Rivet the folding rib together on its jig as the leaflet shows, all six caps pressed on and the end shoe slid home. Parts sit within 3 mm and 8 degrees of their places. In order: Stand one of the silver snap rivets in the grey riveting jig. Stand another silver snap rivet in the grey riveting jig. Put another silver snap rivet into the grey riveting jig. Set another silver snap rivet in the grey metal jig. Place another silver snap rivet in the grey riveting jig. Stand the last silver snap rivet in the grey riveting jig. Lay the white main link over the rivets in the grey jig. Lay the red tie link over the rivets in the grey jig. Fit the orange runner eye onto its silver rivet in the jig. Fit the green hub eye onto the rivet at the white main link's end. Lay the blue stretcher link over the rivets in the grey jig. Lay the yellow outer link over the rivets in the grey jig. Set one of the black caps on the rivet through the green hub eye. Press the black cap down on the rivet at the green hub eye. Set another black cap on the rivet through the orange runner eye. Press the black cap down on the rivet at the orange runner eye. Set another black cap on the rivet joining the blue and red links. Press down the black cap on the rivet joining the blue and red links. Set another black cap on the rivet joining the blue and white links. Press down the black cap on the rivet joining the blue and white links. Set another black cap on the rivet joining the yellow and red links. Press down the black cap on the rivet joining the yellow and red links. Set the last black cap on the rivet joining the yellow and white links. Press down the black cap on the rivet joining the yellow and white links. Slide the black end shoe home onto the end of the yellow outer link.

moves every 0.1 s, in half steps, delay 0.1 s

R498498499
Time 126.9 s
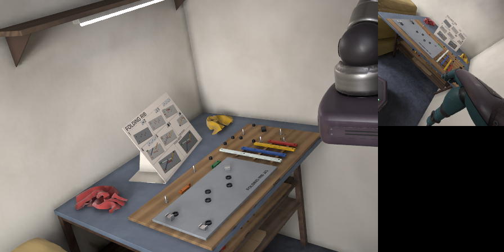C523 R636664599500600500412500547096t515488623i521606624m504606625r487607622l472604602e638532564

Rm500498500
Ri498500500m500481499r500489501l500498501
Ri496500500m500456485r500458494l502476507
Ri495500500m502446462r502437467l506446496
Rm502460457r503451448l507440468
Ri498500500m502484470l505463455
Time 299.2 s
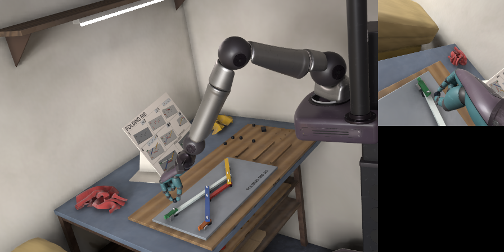C523 R448709574501600500404501527003t515533625i516559626m506543569r490541562l479539556e522583558

R495514481
R499506494500502503500
hold
hold
R503498500500500500500
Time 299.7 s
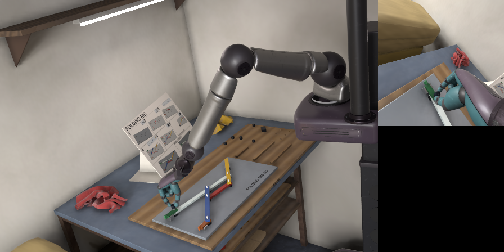C523 R447711571500600500404500528003t515533625i516559626m506543569r490541562l479539556e523586554

hold
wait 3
R503498503
R502498504
hold
R503496503
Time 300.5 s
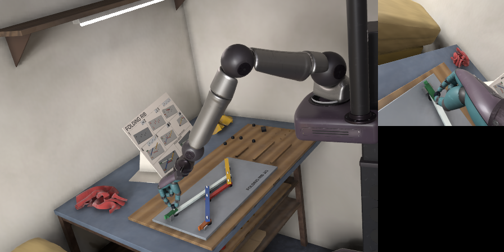C523 R447711571500600500404500527003t515533625i516559626m506543569r490541562l479539556e523586554

hold
hold
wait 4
R502502501500500503500
R502504504499500504500
R502508504
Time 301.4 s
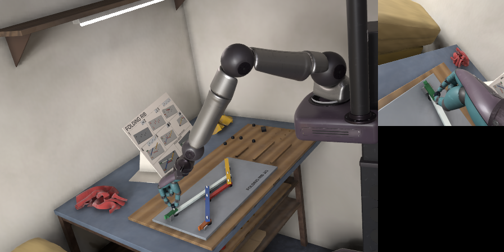C523 R447711571499600500404499527003t515533625i516559626m506543569r490541562l479539556e522586555

R503510503
R503510500
R503508500t501504499i500497499
Rt500501500i500499500
Rt500499500i500501500
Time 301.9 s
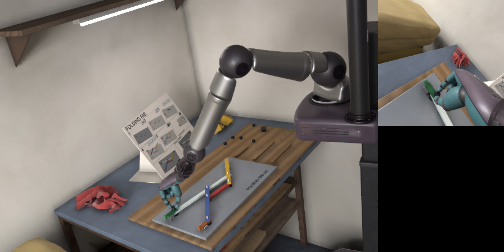C523 R447713572498600500404498527003t515533625i516559626m506543569r490541562l479539556e521587556

Rt500497500i500503500
Rt500495500i500505500
Rt500494499i499507499m500500502r500500502l500500502
Rt500497499i499505499
Ri500502500m500500502r500500502
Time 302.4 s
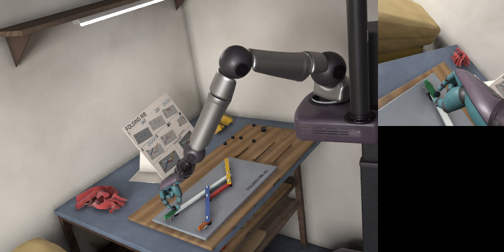C523 R447713572498600500404498527012t515527625i515565626m506543570r490541563l479539557e521587556

Rt500501500m500500502r500500502l500500502
Ri500499500m500500502
Rm500500502
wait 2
R502492501
R502484501500500497500t500505500i500495500
R503480500
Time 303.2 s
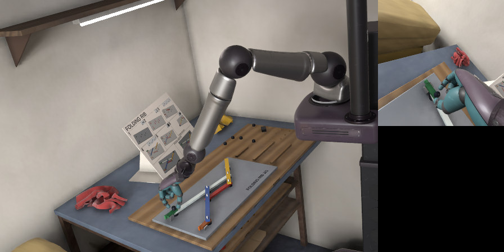C523 R447712572499600500404499527011t515529624i515565626m507543574r490541566l479539559e522587556

R504482498t500505500i500494500
R504486498t500504500i501494500
R503494500t500504500i501494500
R502500501t500504500i501494500
R502506501t499504500i500494500
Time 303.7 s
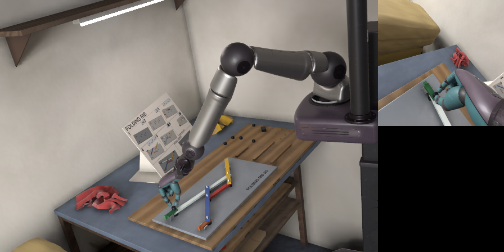C523 R447710571500600500404500527000t516536624i516555626m507543574r490541566l479539559e523585555

R503510500t499504500
R503512500t500505500
R503514500t500503500
R504516501t501502499i501496499l500500499
R507518501m500500498r500500498
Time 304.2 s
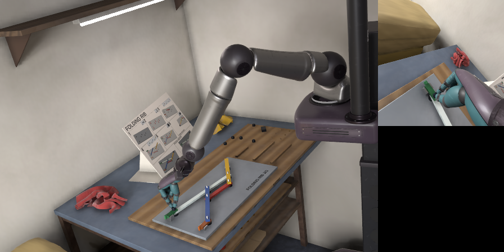C523 R446711571499600500404499527000t515539625i516552626m507543574r490541566l479539559e522587555

R507520501l500500498
Rm500500498
hold
R507510501
R507502501t500503499i500498499r500500499
R507496501t500501500i500499500r500500499
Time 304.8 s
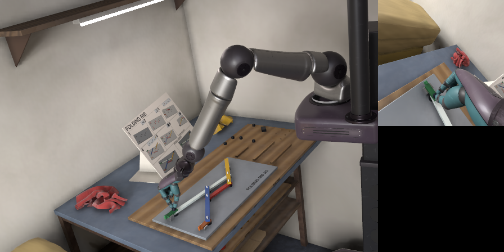C523 R446712571499600499404499527000t515537624i517550625m507543571r491541563l478539557e522587555

R506490502t500499500i500501500r500500501
Rt500497500i500504501r500500501
R504494501t500495500i499507501
R503504500t500490500i498514500m500500501r500500501l500500501
R503514500t500494500i498516501m500500502l500500502
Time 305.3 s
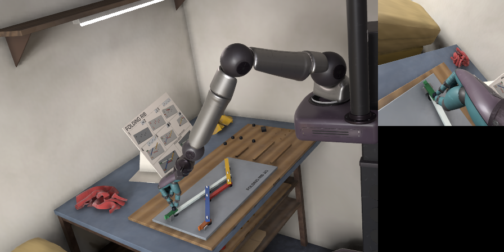C523 R447711571500600500404500527003t515531625i516555626m507543572r491540564l478539558e522586555

R502520501i499511499m500500502r500500502
R502516501m500500502
hold
hold
hold
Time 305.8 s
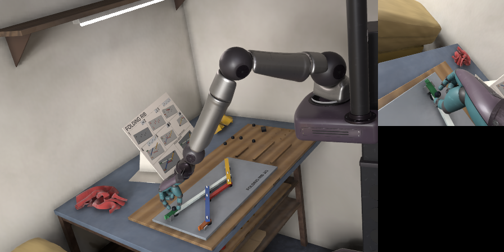C523 R447714571500600500404500527011t515528625i515565625m507543574r491540566l478539559e521588555

Rt500507500i500495500
hold
Rt500506500i500495500
Rt501501500i501495500
Rt501504499i501497499
Ri500498499m500500498r499500498l501500499
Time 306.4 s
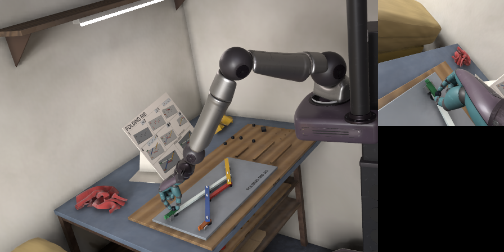C523 R447714571500600500404500527005t515532625i516560626m507543574r491540566l478539559e521588555

Rm500500497l501500498
Rr500500498
Rt500504499
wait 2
R502496501
R502494501
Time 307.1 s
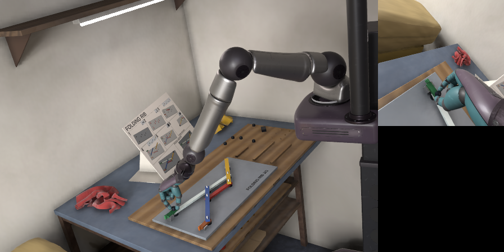C523 R447714571500600500404500527004t515533625i515561626m507543572r490540564l479539557e521588555

hold
hold
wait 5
R504500501t500503499m500500499r500500499
Rt500501500i500499500
Rt500499500i500501500m500500501r500500501
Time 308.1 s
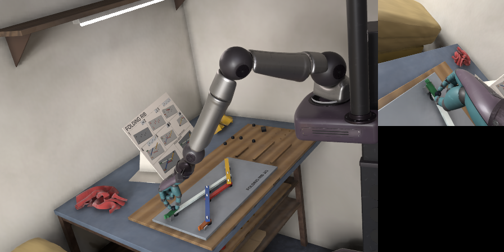C523 R447714571500600500404500527004t515533625i515561626m507544571r490540563l479539557e521588555

R502500501t500497500i500503500m500500501r500500501
Rt500495500i499505500
Rt500495500m500500501r500500501l500500501
Rt501497500i500502500l500500502
Rm499500502r500500502
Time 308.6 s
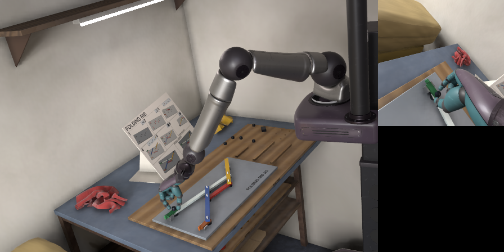C523 R447714571500600500404500527012t514527625i515566626m507544573r490540564l479539558e521588555

hold
Rt500501500
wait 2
R505480504
R508464512
R520462542500502500500
R534474576500504500500
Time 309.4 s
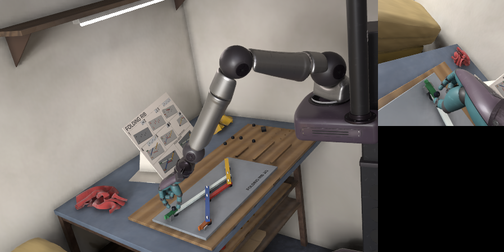C523 R447711572500600500404500527012t515528625i515566626m506544574r491540566l479539559e522584557

R545488606500506500500
R551492621500506500500
R555496626500506500500e491466645
R558496629500506500500e499472648
R556498631500506500500e505480646
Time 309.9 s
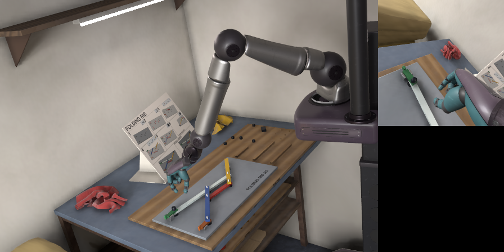C523 R456708594500600500405500531012t515528625i515566626m506544574r491540566l479539559e520576583

R556498631500506500500e515484638
R556498631500506500500e521490633
R556498631498506499500e529492629
R556498631500506500500
R556498631500506500500
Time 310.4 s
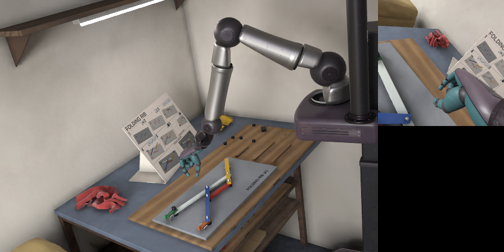C523 R467708622500600500406500535012t515528625i515566626m506544574r491540566l479539559e524574611

R556500631499506502500
R555498632499506502500
R558500632500506500500
R556498631500506500500
R556500631500506500500
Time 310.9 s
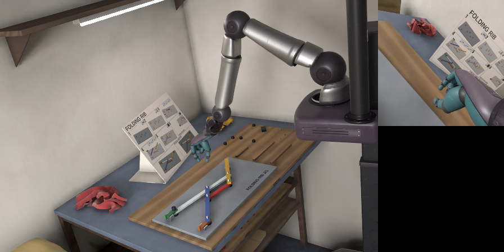C523 R479708649500600500408500539012t515528625i515566626m506544574r491540566l479539559e536574635

R556498631500506500500
R556500631500506500500
R556498631500506500500
R556500631500508500500
R556500631
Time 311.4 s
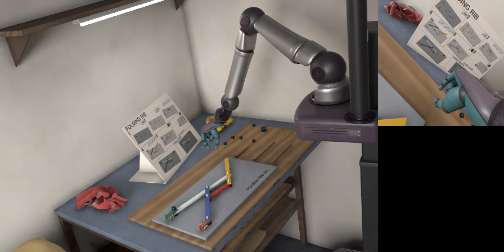C523 R490709676500600500410500543012t515528625i515566626m506544574r491540566l479539559e554578654

R554504624500506500500
R551508618499506502500
R545514601499506502500
R537522581
R524526553
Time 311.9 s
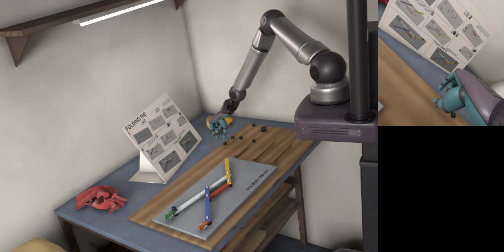C523 R500710700500600499412500547012t515528625i515566626m506544574r491540566l479539559e573588668

R515528530502502501500
R506520512
hold
hold
hold
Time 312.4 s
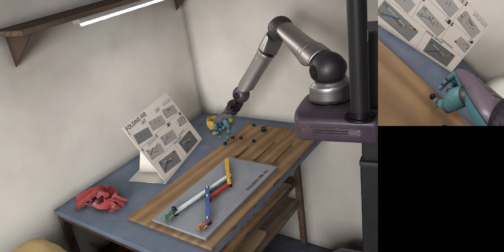C523 R502715706499600500412500548012t515528625i515566626m506544574r491540566l479539559e576593670

hold
hold
hold
R501498496
hold
hold
R500498497
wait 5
R501510498
R503522497501500498500
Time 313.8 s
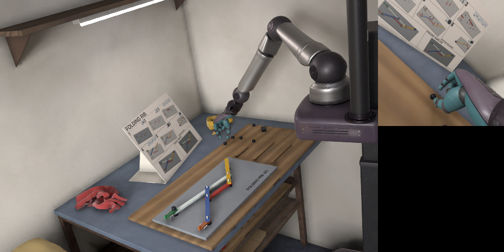C523 R502715706499600500412500548012t515528625i515566626m506544574r491540566l479539559e575593670

R503532497
R501532498
R500526500
R501518498
hold
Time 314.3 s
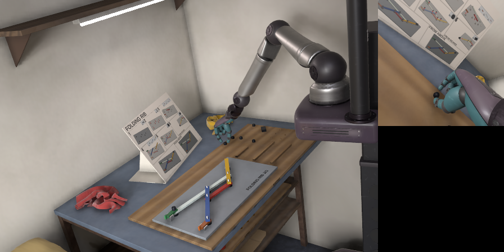C523 R502721706500600500412500548012t515528625i515566626m506544574r491540566l479539559e574598671

hold
R501500498
Rt500507500i500494500
R501500498
R501500498t500507500i500494500
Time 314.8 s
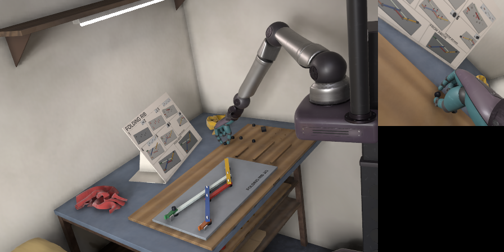C523 R502722706500600500412500548005t515533625i515562626m506544574r491540566l479539559e573598671

Rt500503499
Rt500505498i501495498m500500499r500500499l500500499
Rm500500497r500500497l500500498
hold
Rm500500497r499500497l500501498
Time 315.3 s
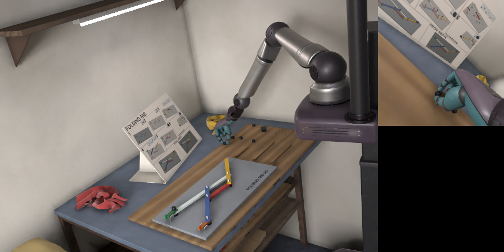C523 R502722706500600500412500548004t515534625i516560625m506544572r491540564l479539558e573599671

hold
hold
R501478496
R500458490500498500500
R497434469500496500500
R493424442500492500500
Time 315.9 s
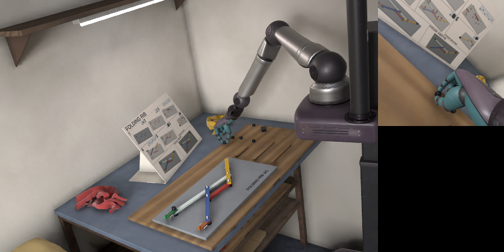C523 R502718705500600500412500548004t515534624i516560625m506544570r490540562l478540556e574594670

R486432409500486500500
R481448384500482500500
R479468367500480500500
R477482360500480500500
R479492357498480499500
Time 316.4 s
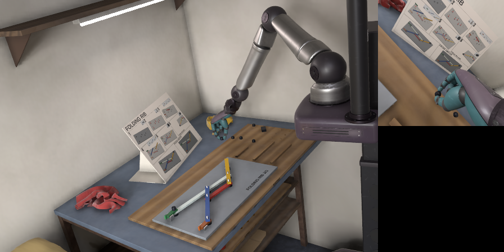C523 R499707685500600501408500538004t515534624i516560625m506544570r490540562l478540556e566578661

R479498357498478499500
R479498357498478499500
R479498357500478500500
R479498357500478500500t502505499m500500499r500501499l501500499
R479500357500480500500
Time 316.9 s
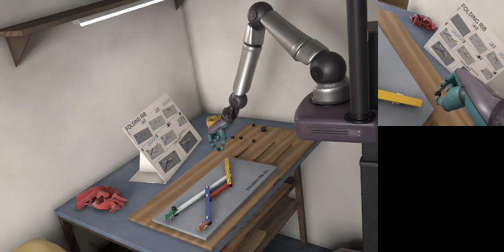C523 R494706655500600500403500524004t515534624i516560625m506544570r490540562l478540556e552572649

R479500357500480500500
R478498359500478500500
R478498359500478500500
R478498359498478499500
R479500357497480500500
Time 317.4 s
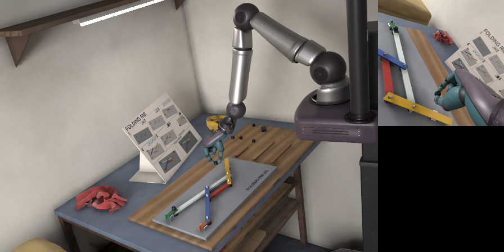C523 R489707626500600500400500509004t516534625i516560625m506544570r490541561l479540556e537570633

R479500357499480502500
R479500357499478502500
R478498359500478500500
R481498358500478500500
R480498360500478500500
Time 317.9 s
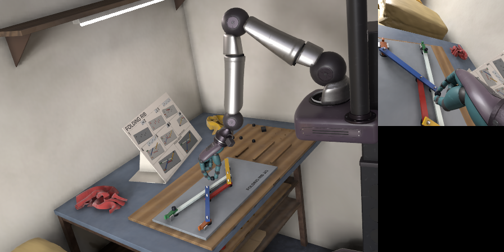C523 R484707596500600500400500493004t516534625i516560625m506544570r490541561l479540556e527570613

R480498360500478500500
R480498360500480500500
R481500364500480500500e481510405
R482502370499482502500
R485506388499484502500
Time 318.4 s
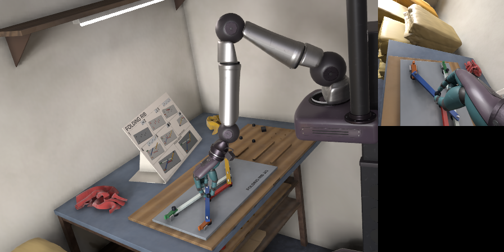C523 R479707567501600500402501478004t516534625i516560625m506544570r490541561l479540556e523571593

R487508405499486502500
R492514434500490500500
R496518458500492500500
R498514480
R501508493
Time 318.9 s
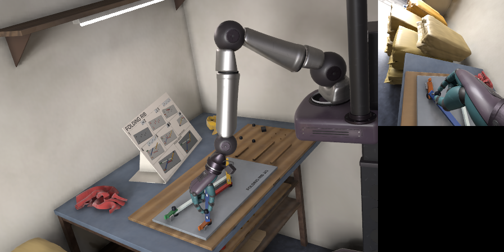C523 R477710551501600500405501470004t516534625i516560625m506544570r490541561l479540556e520575583

Rt499505499
hold
hold
hold
hold
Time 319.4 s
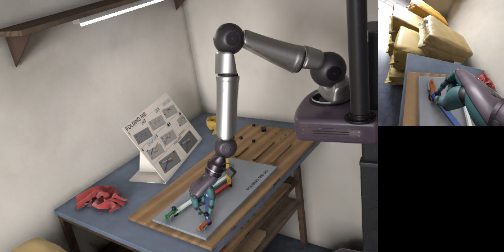C523 R477710550500600500405500470004t515534625i516560625m506544570r490541561l479540556e520575583

R503498503
Rt502505498i500497499
R503498503
hold
hold
hold
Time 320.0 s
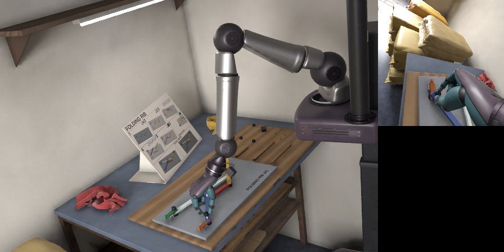C523 R477710551500600500405500470004t516534624i516561625m506544570r490541561l479540556e520575583

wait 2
R503500503
R503504503
R503508503t500504499
R503510500
R503510500
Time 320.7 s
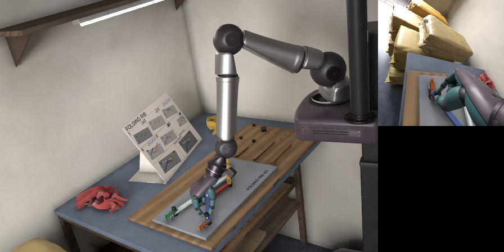C523 R477712551500600500405500470004t516534624i516561625m506544570r490541561l479540556e520576584

R503508500t500503499
Rt500501500i500499500
Rt500499500i500501500
Rt500497500i499503500
Rt500496500i499504500
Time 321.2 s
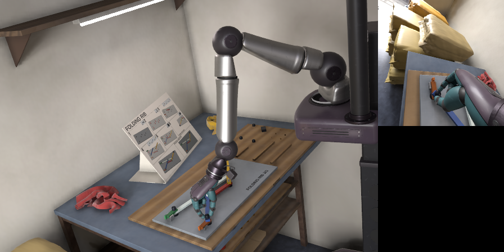C523 R477713551500600500405500470006t515532624i515562625m506544570r490541561l479540556e519577583

Ri500504500
Rm500500502r500500502l500500502
Rt500498500l500499502
Rm500500502r500500502l500499503
Rm500500502r500500502
Rm500500502r500500502
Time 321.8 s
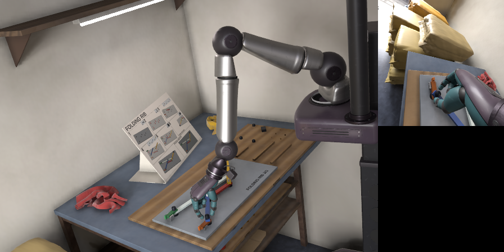C523 R477713551500600500405500470012t515528624i516566625m506544572r490541564l478539559e519577584

Rm500500502r500500502
hold
Rl500500501
hold
R502494501
R502488501l501500500
R502482501t500505500i500495500
R502480501
R500484500t500505500i500495500
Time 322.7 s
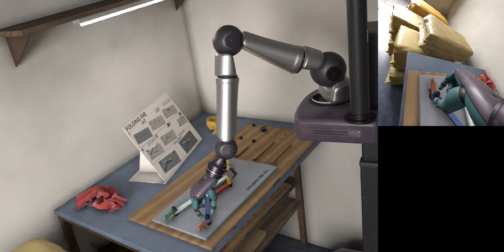C523 R477711551500600500405500470009t515530624i516564626m506544574r490541566l479539560e520575584

R500490500t500504500i501495500
R502498501t500504500i501495500
R502504501t499504500i500495500
R503508503t500504500i500495500
R503510500t500505500i500495500
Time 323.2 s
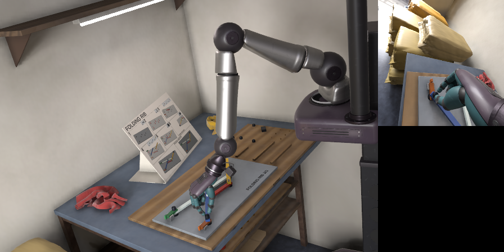C523 R477710551500600500405500470000t515537624i516556626m506544574r490541566l479539560e520575584

R504512501t500505500i501495500
R504514501t500501499i500497499
R504516501t500502499i500497499m500500499r500500499l500500499
R504518501i500499499m500500498r500500498l500500498
R506518502
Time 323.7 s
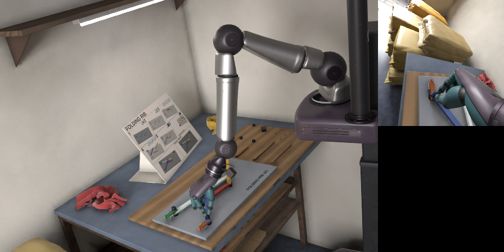C523 R476712551500600500405500470000t515537625i517551625m506544573r490541565l479539559e519577584

Ri500499499m500500498r500500498
R509512502
R507504501
R507498501t500502499
R506492502500500500500t500501500i500501500m500500501r500500501
